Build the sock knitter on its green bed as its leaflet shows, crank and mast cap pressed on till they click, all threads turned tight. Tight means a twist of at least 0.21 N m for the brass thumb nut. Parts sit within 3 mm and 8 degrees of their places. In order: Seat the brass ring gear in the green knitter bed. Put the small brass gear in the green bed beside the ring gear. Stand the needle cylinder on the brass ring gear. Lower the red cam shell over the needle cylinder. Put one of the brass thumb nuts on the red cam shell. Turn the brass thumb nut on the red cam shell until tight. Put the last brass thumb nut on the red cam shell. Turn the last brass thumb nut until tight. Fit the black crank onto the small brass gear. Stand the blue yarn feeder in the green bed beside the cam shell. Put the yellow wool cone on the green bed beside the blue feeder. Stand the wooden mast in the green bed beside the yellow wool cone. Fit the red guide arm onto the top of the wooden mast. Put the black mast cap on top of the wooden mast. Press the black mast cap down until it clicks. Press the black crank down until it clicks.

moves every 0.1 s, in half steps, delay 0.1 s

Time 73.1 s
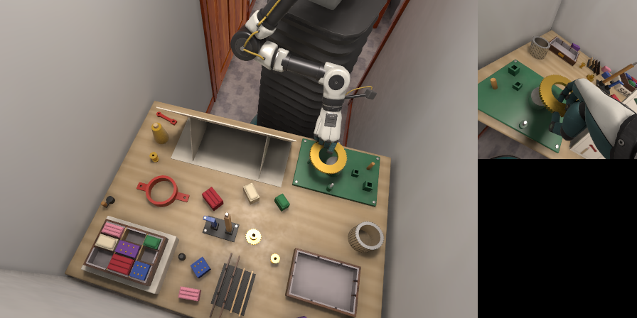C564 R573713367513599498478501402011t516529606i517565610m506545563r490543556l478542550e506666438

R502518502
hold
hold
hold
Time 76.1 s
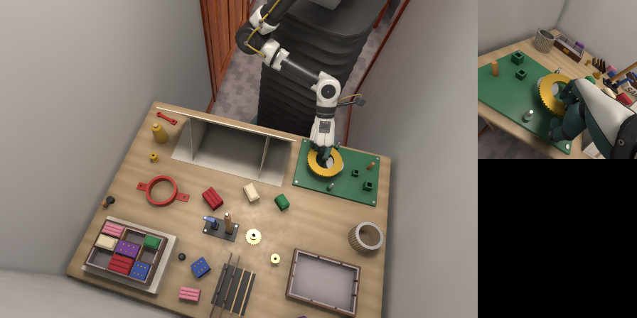C564 R573726368513599492480495402027t515518607i516577608m506543571r490541561l478540555e510669447

Ri500499500r500500502l500500502
Rr500500502
Rm500500501r500500502
R502496500r500500502l501500502
R502482500r500499501
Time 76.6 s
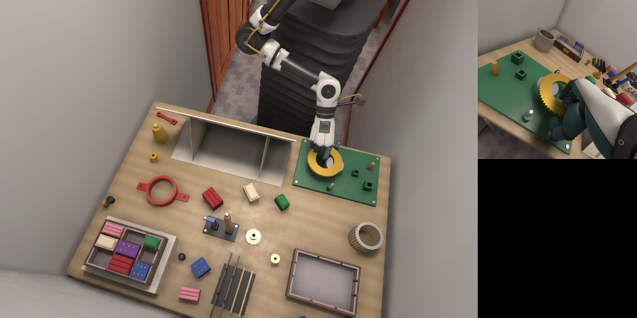C564 R573726368513599492480495402026t516518607i516575608m506544574r490541565l478540558e510669447

R502464500r500499501
R504454501
R504458501
R502474502
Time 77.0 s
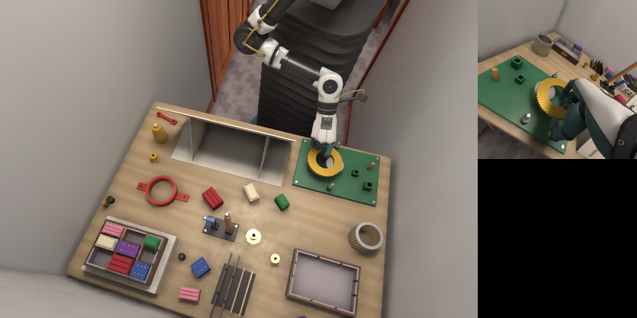C564 R573720368514599492480495402026t516518607i516575608m506544574r490540566l479540559e508667446

hold
hold
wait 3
Rt501497504i500507503m500501504r500500501
Rt502483512i500524507m499510522r499502515l500499507
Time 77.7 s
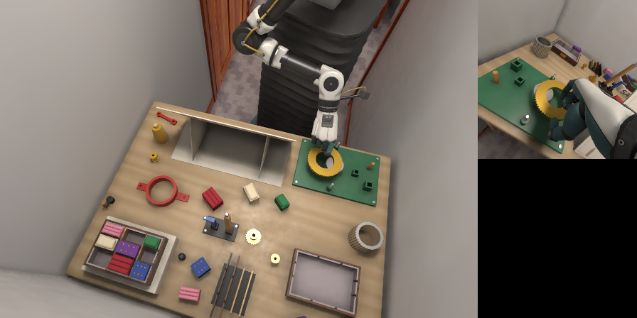C564 R573718368513599492480495402027t516518607i516576608m506544574r490540566l479540559e507667445

Rt501467512i503542503m497545540r497524541l499505528
Rt499455499i505542497m498577530r496566544l494539544
Rt497462488i505527493m499575509r497580524l491579522
R504496499t496479488i503514494r500562500l491576498
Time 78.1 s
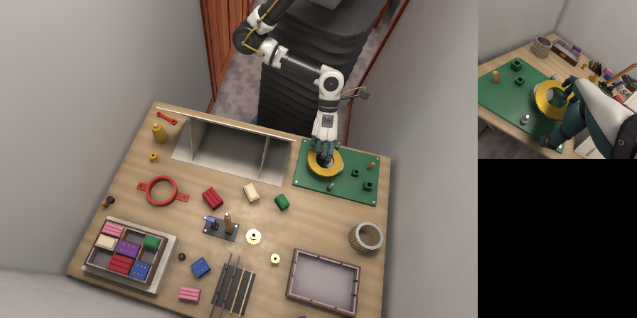C564 R573718368514599492480495402096t517478618i519621611m504601617r486581615l476559600e507667445

Rt499493493r502531490l496544483
Rt500498497r501514493l500513489
Rt501500500r500505497l501505494
R502498498502504502500t500504503i500498502m500499501
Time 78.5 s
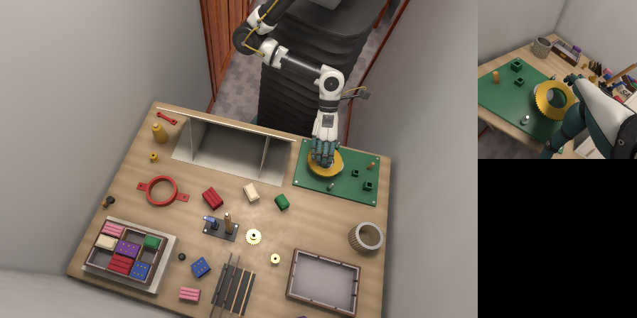C564 R573718368513599492480495402096t515464607i521630607m504630608r488629606l470621589e507667445

R505496491507510503500t500502502i500497503m500498503r500498502l500502498
R516484471507520505500t500508505i500494504m500497502
R527468453505528503500t500501502i500497503m500497503r500497502l500499501
R533456442500534502500t500506504i500497502m500498501
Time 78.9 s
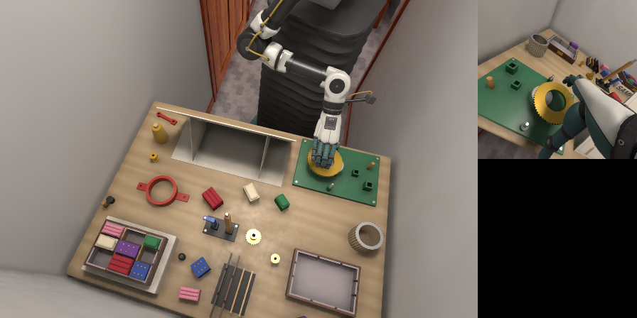C564 R575715363511599494468498405096t515470611i521625611m504627611r487628607l470623586e514672438

R529452441496536503500t500498500i500499501m500498502r500498502l501498502
R520460448496538503500t500502501i500497501
R510474460497536505500t501509505i500494503m500497501
R499492478501536508500t500500499i500500501m500499500
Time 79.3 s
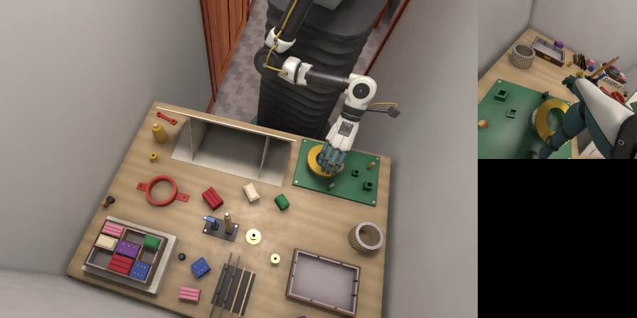C564 R579708352508599490447496415096t515471613i521623612m504625613r487626609l471621588e525676429

R489512494506534511500t500505503i500498502m500498501
R480530511508530515500t500493496i500504498m500501500
R473542522512526514500
R476540528512518512500
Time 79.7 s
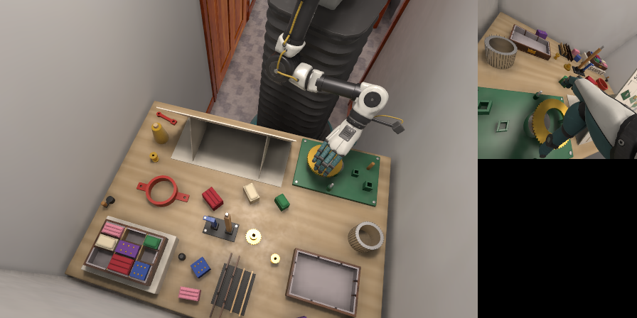C564 R575712352498600494429494430096t515473614i521622613m504624613r487626609l471621588e534679425

R483528523509510509500
R492514513505504505500
hold
hold
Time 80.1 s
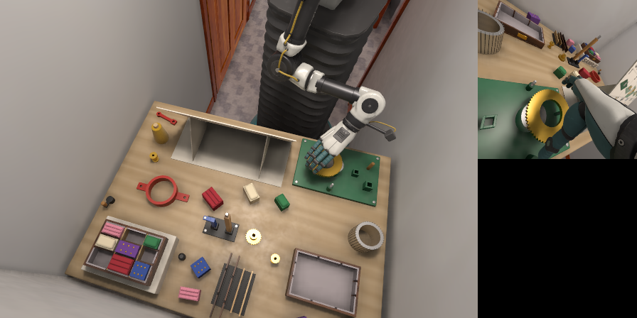C564 R571717356492600500425494434096t515469611i521624612m504625613r487626609l471621588e536679427

hold
R502512502
R502528502m500501500l500501500
R502534502
R502530500
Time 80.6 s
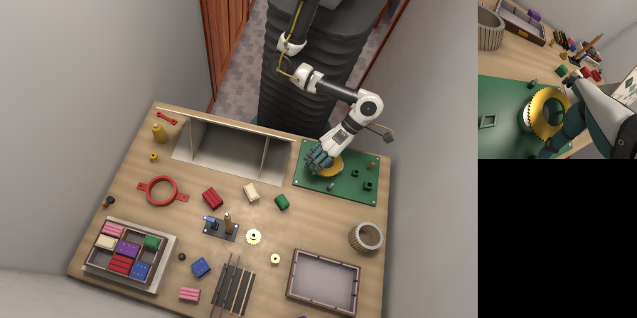C564 R572721356492600500425494434096t515469611i521624612m504625613r487626609l471622588e536680428

R502524500
R502516502
R502508502
hold
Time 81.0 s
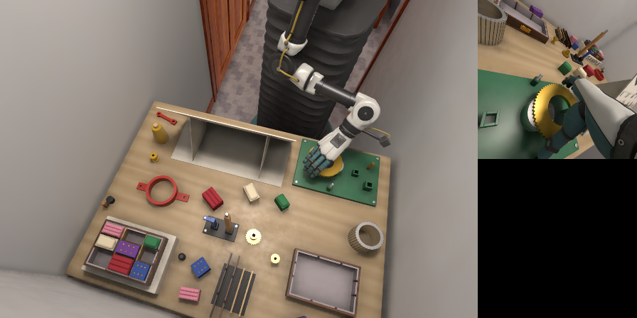C564 R572726356492600500425494434096t515469611i521624612m504625613r487626609l471620589e537680429

hold
Rt500504503i500495504m500495504r500494504l501495505
Rt500505503
Ri500495504m500495504r500495504l501495505
Rt500503502i500495504m500495504r500495503l500495504
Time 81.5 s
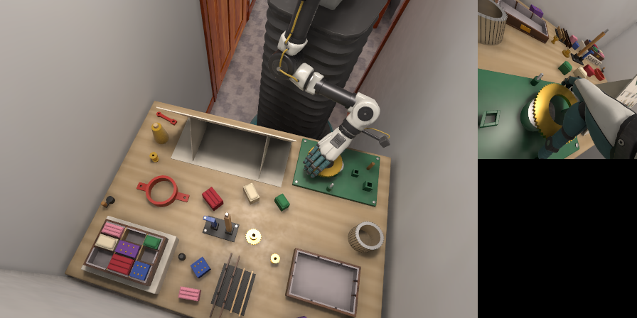C564 R572726356492600500425494434096t515471613i521621615m504622616r487621612l472616593e537680429

Ri500495504m500495504r500495503l500495504
Ri500494504m500494504r500495503l500495504
Rt500502501i500492504m500494503r500496503l500495504
Rt500504502i500498500m500494503r500497503
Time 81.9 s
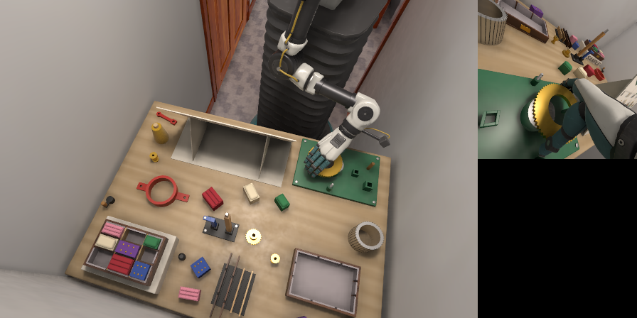C564 R572726356492600500425494434096t515475616i521615619m504615621r488615617l472610599e537680429

Rt500505503i500499500m500494503r500496503l500493504
Rt500502502m500495503r500495503
Rt500498499i500501500m500495502r500494503
Rt500504501i500498501m500499500r500496502l500502499
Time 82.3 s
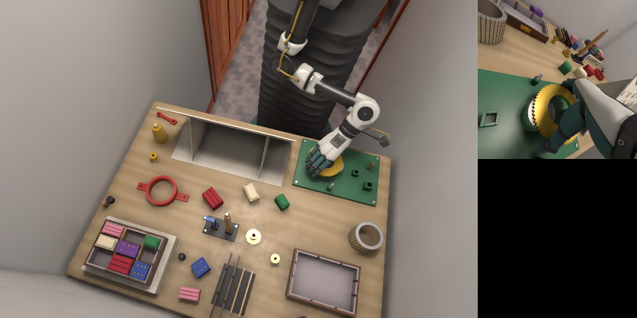C564 R572726356492600500425494434096t515478618i521614619m504610624r488611620l472603603e537680429

Rt500513504i500493502m500498499
Rt500521506i499490503m500496500
Ri499490503m500494501r500496501
Rt498514503i499489504m500491501r500493502
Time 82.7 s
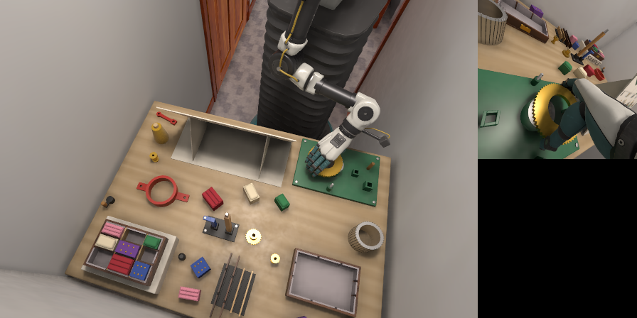C564 R572726356492600500425494434096t516484620i521614619m504611623r487609621l472605602e537680429

Ri500487505m500490502r501491502
Rt496512503
Rt495512503m501490502
R502496502
R508490501r501494502
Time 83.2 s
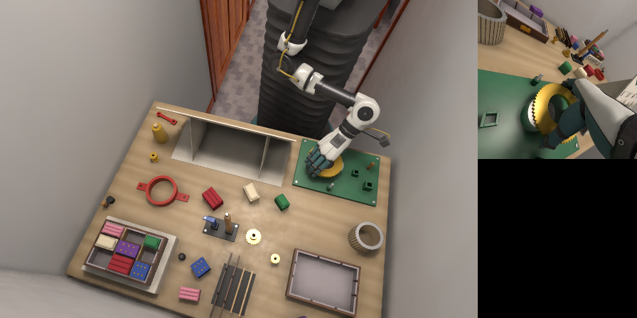C564 R572726356493600500425494434096t516483620i522614619m504610623r487608621l472605602e537680429

R516484498500500498500
R529484493499500492500
R539490492498500490500t495514503i499489504r502493502
R541492491499500492500
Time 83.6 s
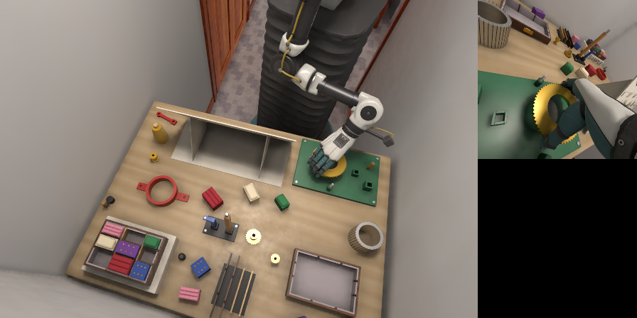C564 R576725355496600500425497434096t516483620i522613620m504610624r487608621l472605602e539680429

R533496493
R519496495
Rt496513502
hold
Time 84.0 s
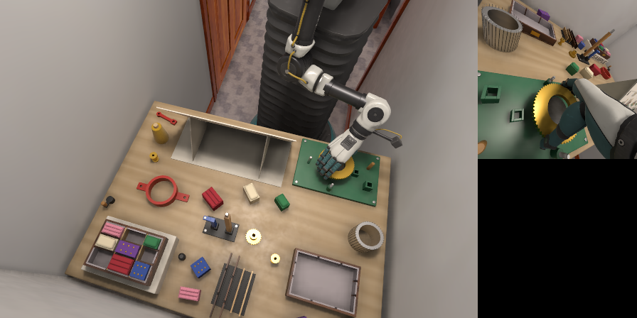C564 R581725353499600500425499434096t515483620i522614620m504610624r488608621l472605602e544681428

hold
Rt496511502i498487504r501492502
hold
R501492504
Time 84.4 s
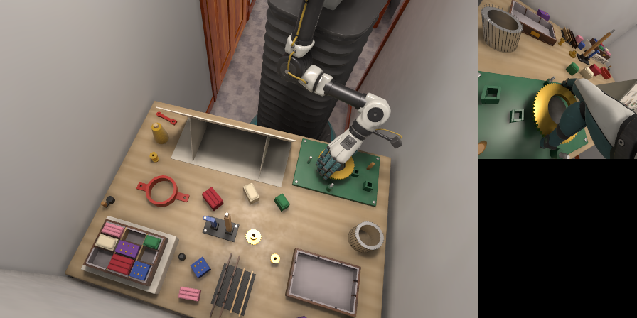C564 R581725353499600500425499434096t515484620i522614619m504611624r487608621l472605602e544681428

hold
R500494502
hold
Rt495510502r502492502
hold
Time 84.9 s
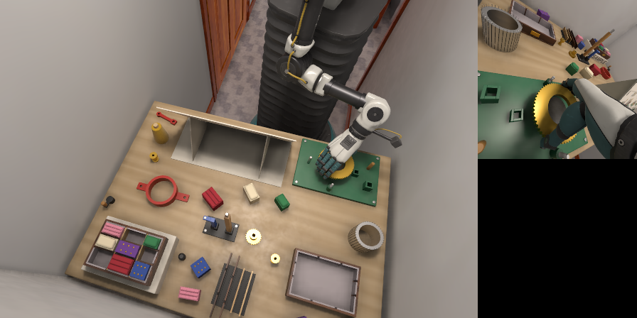C564 R581725354499600500425499434096t515484620i521613619m504610624r487608621l472605602e544681428

R500500502498500498500
R500506500
R500510502
R502508500
hold
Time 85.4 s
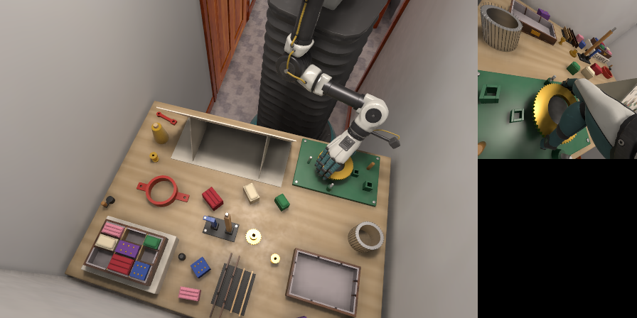C564 R581727353500600499425499434096t514483620i521613619m504610624r487608621l472605602e544681429

hold
R500494502
Rt497510502r502491502
R500496502
R500508502
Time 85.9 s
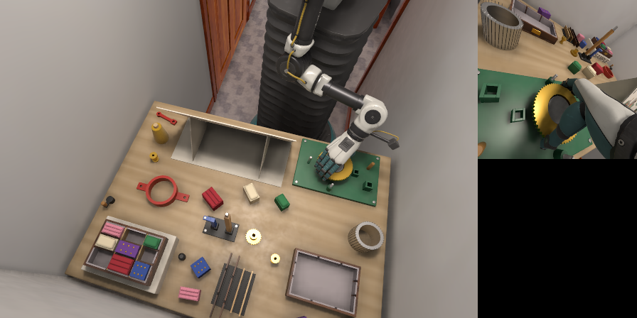C564 R581729353500600499425499434096t515483620i521613619m504610624r487608621l472605602e544681429

R500520502502500502500
R500524502
R500516502
R500506502
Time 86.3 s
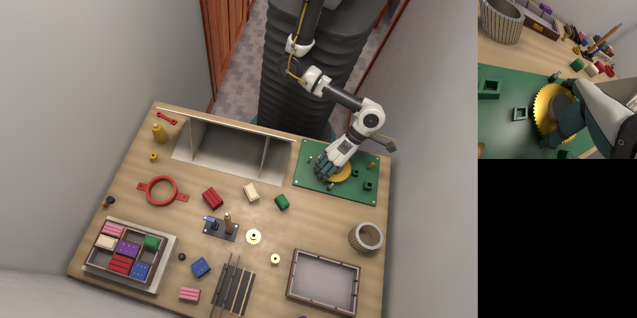C564 R581733353499600499425499434096t515483620i521613620m504610623r487608621l472605602e545681429

hold
Ri498487504m501492502
hold
R500506502t497508501i499490503m501494501r502493502
Rt499503501i500497502m500498501r501498501
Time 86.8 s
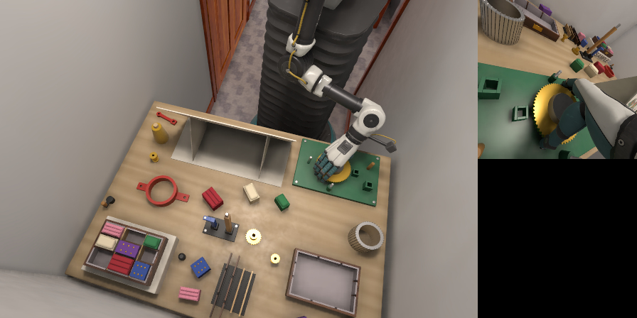C564 R581733353498600498425497434096t515483620i521613620m504610623r487608621l472605602e545681429

Rt500499499i500501499m500501499r500501499l500501499
R500504502t500497498i500503498m500504498r500503498l500503498
Rt499496497i500505496m500505497r500505497l500506496
Rt500491494i500508494m500510493r500512492l500510492
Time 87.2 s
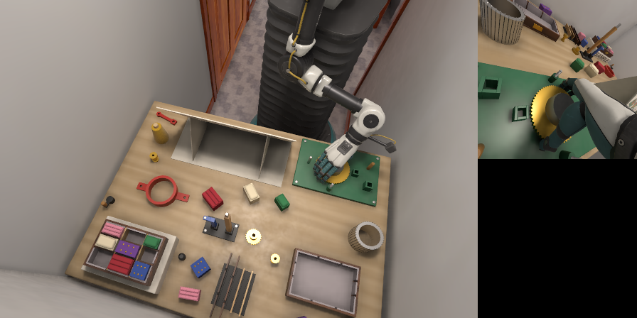C564 R581734353498600499425498434096t515480618i522616617m504614621r487611619l472608600e545681429

Rt500491494i500504498m500510493r500509494l500509493
Rt500495497r500507495l500507494
Rm500501500
Rt500502501
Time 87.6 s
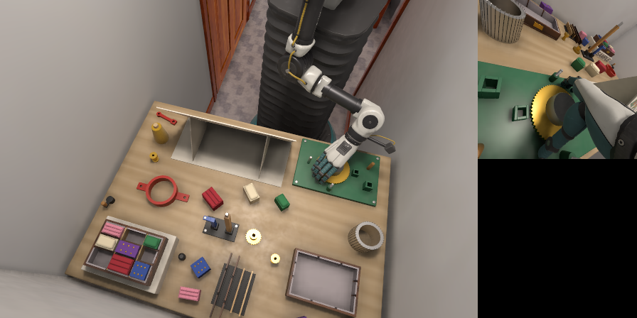C564 R581734353499600500425499434096t515472614i522620615m504623614r487621613l472617592e545681429

Rm500498502
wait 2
R502484502
R502470502
R502452500
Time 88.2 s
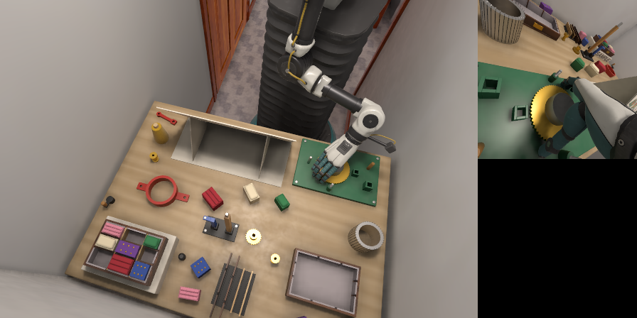C564 R581732353499600500425499434096t515473614i522620615m504621616r487621613l472617592e545681429

R500442500
R500446500
R500460502
R502478502
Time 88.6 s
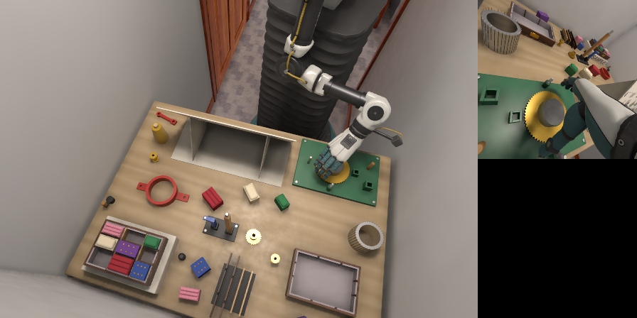C564 R580723353499600500425499434096t515473614i522620615m504621616r487621613l472617592e543681427

hold
hold
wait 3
Rt500501501i500498501m500499500r500498501
Rt502505504i501494505m501495503r500481504l500492506
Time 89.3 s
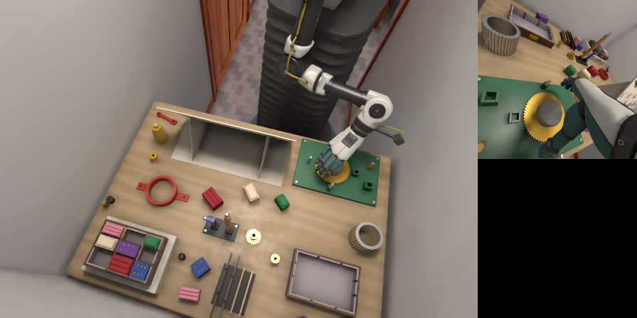C564 R581721353499600500425499434096t515473614i522620615m504621616r487621613l472617592e543681427

Rt500510507i502488508m502490506r501438494l503459514
Rt499512507i502486508m502488508r502426468l506430496
Rt501510505i501491504m502490506r502445451l507434463
Rt500506502m501494503r502479464l503465456
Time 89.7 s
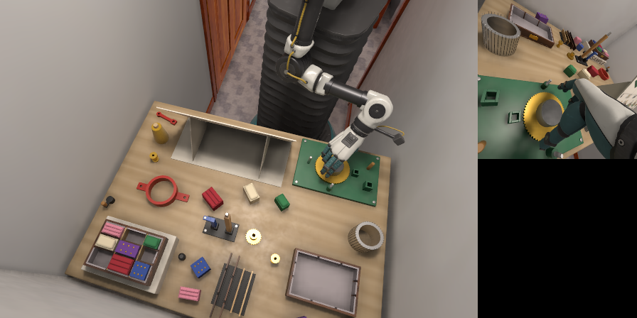C564 R581721353499600500425499434096t515484621i524608624m506610623r488550596l476558600e543681427

Rr501498484l502492473
Rr501500494
Rl501500498
Rr500500498l500500498
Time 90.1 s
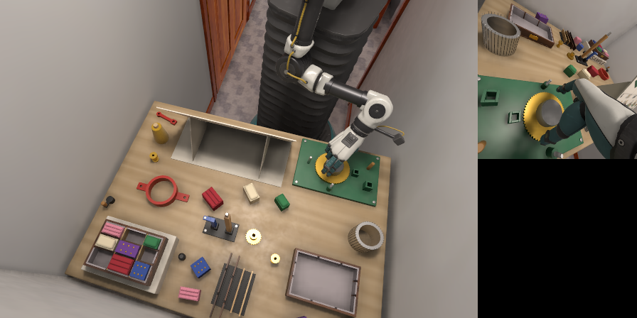C564 R581721353499600500425499434096t516488623i523602626m507606625r490541568l479538563e543681427

Rr500499499l500500498
Rl500500498
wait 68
R495484493498500500500t499504501i500499500m500495500
R487470482496502501500t499509502i500497500m500494500
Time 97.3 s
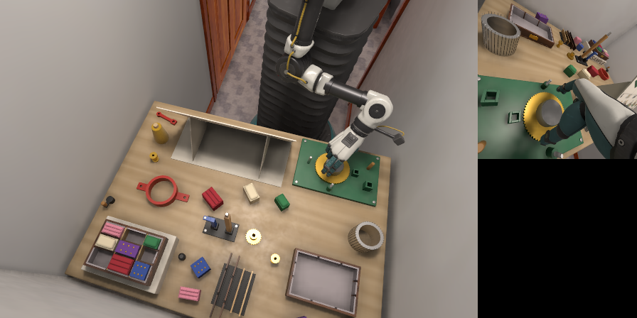C564 R581721353499600500425499434096t516488623i523603625m507606625r490540566l479539560e543681427

R474452466494504501500m500494501
R462440453492504501500t500508501i501495499m500490500
R450432443i501496498m500489500
R444436442496500503500t500509500m500489500
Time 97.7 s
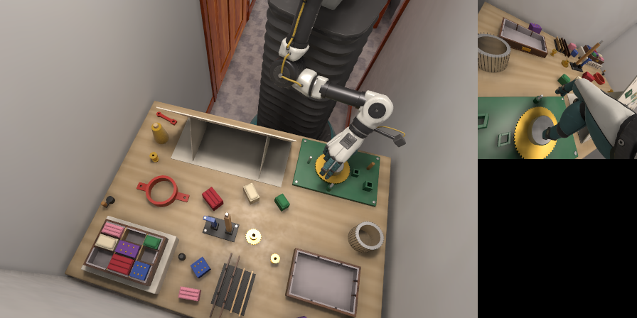C564 R574711345498600495423496436082t515498625i523594627m506596625r490540566l479539560e537678419

R432456440503496504500t500510500i500493499m500488500
R422480441507494503500t500510500i500488500m500488500
R417508446511496502500t500510500i500488500m500494500
R416528455510500500500t500509500i500495500m500495500
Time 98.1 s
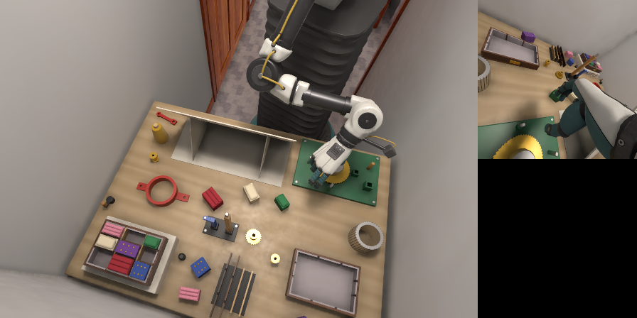C564 R559705333497600497425496434058t515509625i524583625m506581625r490540566l479539560e517663401

R417536461510502498500t500503500i500496500
R426532465506502497500t500502500
R443522471502500498500i500498500l500500499
R462512478500500498500t501509499i500495500m500495499r500501498l500501498
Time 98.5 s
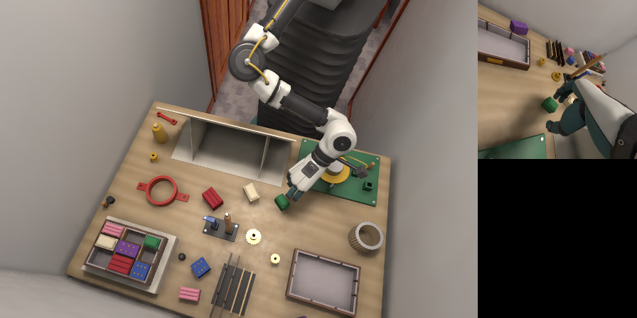C564 R543712325498600503425501434048t515514625i524578625m506578625r490540566l479539560e502640389

R482502489t500503500i500498500m500498500r500500499l500500499
Rt500500499i500501500m500501500
R500496502500498500500t500497500i500502500r500500501l500500501
Rt500498500
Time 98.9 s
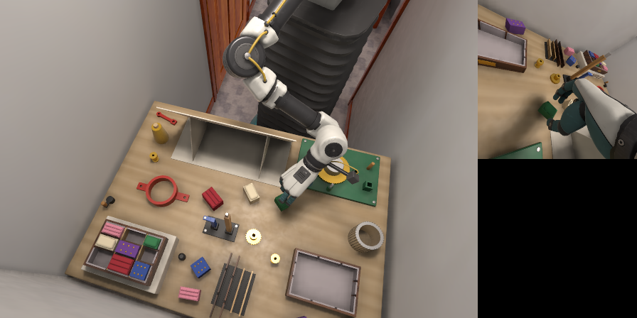C564 R539713322499600503425501434045t515517624i524577625m506577625r490540566l479539559e500631385

R502496500500500500500
hold
R502498502
hold
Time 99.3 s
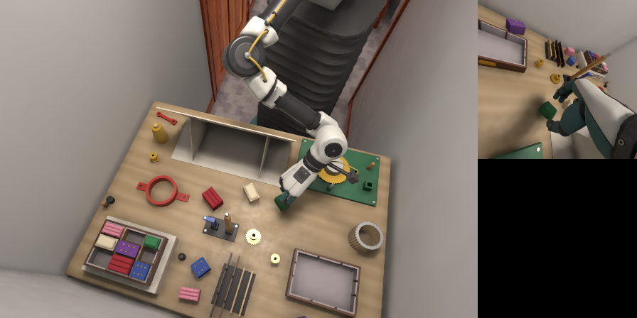C564 R539713322499600503425501434046t515516624i524577625m506578625r490540566l478539560e500631385

B500499501
B501494511
B503486528
B506476546
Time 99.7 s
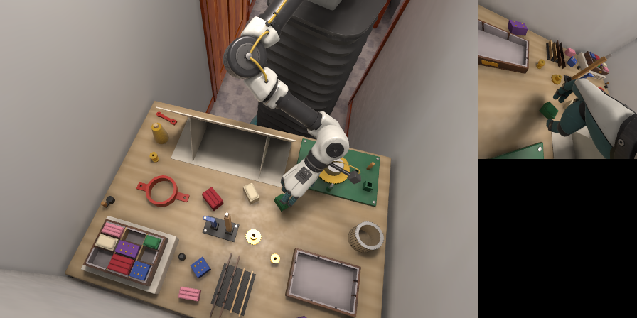C564 R542713321499600503426501432046t515516624i524577625m506578625r490540566l478539560e501632384

B507470557
B507469558
B506475549
B504483533
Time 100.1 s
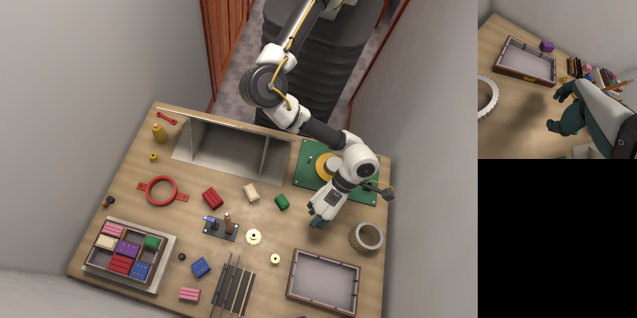C564 R561714304499600503438502422046t515516624i524577625m506578625r490540566l478539560e511632363

hold
hold
hold
hold
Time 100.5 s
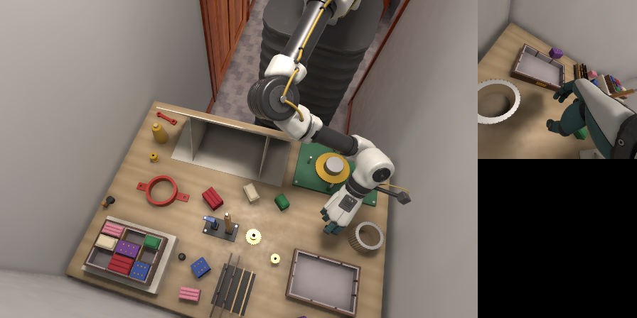C564 R568713302498600503441501419046t515516624i524577625m506578625r490540566l478539560e516631354

hold
hold
hold
hold
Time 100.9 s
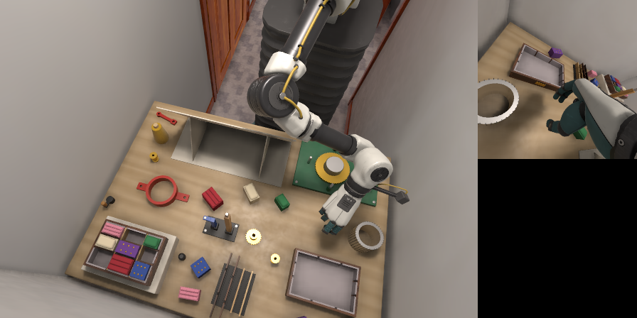C564 R567714302498600503441501419046t515516624i524577625m506578625r490540566l478539560e516632355

hold
hold
R490498495502504504500
R475502485505508510500
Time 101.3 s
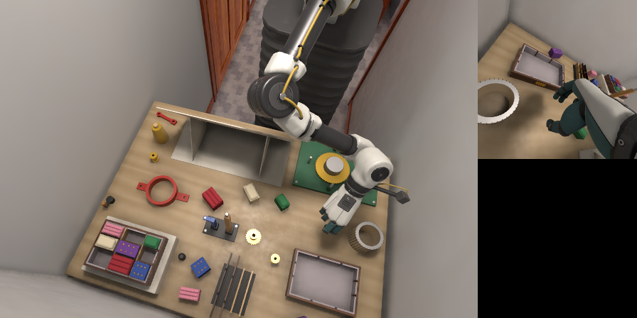C564 R567713302498600503441501419046t515516624i524577625m506578625r490540566l478539560e516632355

R454500469511514519500
R434496460513518523500
R417488453513522525500
R407482453511524525500
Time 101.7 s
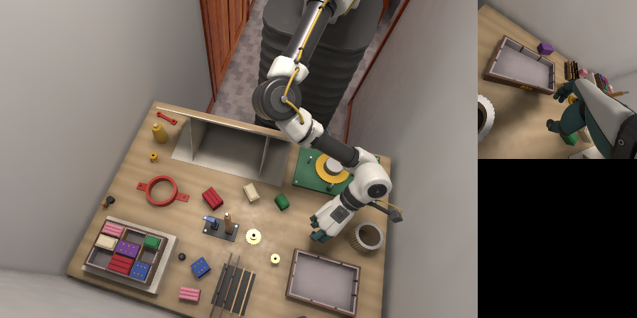C564 R556714295486598511432499426046t515516624i524577625m506578625r490540566l478539560e519635355

R400476456507524522500
R396474462505524520500
R396472466503522516500
R393478474501524510500
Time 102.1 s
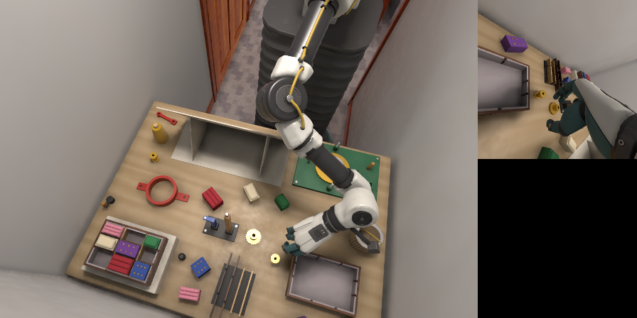C564 R535710286475595520421492439046t515516624i524577625m506578625r490540566l478539560e521631352

R392494490498524502500
R397516510496524496500
R418536535499522490500
R443550553501518486500
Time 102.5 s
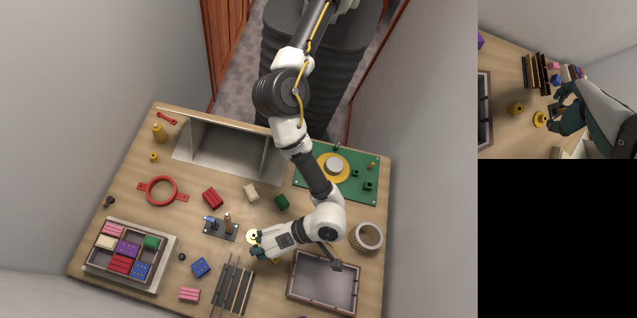C564 R512713286480595524411493455046t515516624i524577625m506578625r490540566l478539560e518621349

R469542552503512488500
R485526543503508490500
R497508524
hold
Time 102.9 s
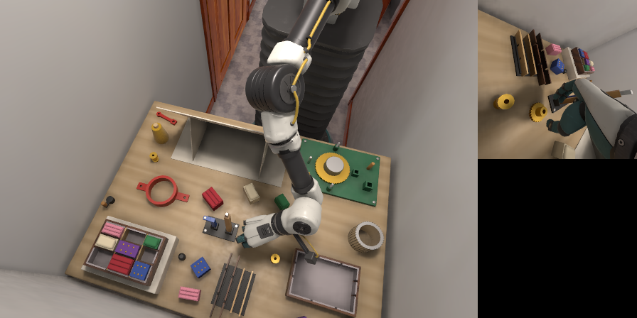C564 R507721294488596527408500460046t515516624i524577625m506578625r490540566l478539560e516619350

hold
hold
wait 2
R502492506
R502490506
